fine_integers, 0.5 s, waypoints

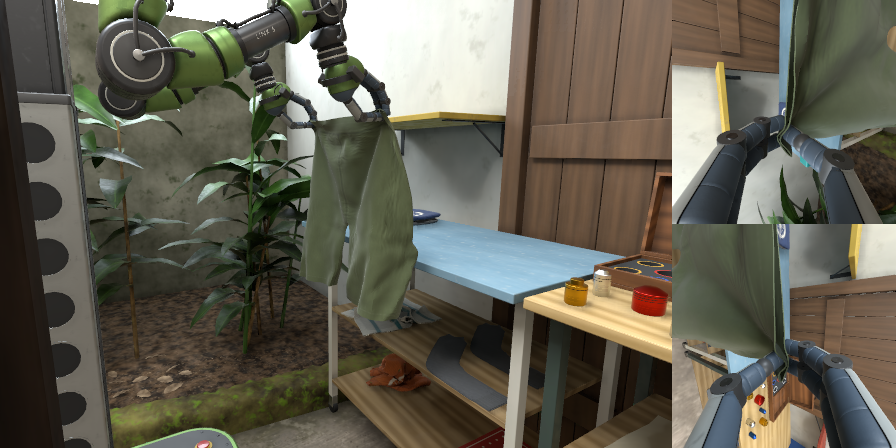R 501 -194 1154, 84 11 -53, 52 7 85, 0, tips 0 -7 146, 12 6 147, -12 4 147. L 502 144 1155, 84 -12 -52, -52 7 -85, 0, tips 0 6 147, 12 -6 148, -12 -7 148. Base. Camera -25 -926 1073, 49 85 -18, 87 -50 0
50090,-19388,115415,15104,17323,9606,0,0,-727,14567,1152,606,14726,-1152,416,14729,50229,14376,115517,-15043,17330,-9726,0,0,625,14679,1151,-563,14761,-1152,-719,14765,0,0,0

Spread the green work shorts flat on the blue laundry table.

50951,-25876,117042,14938,17092,9896,0,0,1986,12994,1151,-1460,13627,-1151,-1828,13566,51031,7839,117049,-14889,17143,-9867,0,0,-2340,12847,1151,1627,13572,-1152,1522,13539,11,3,0
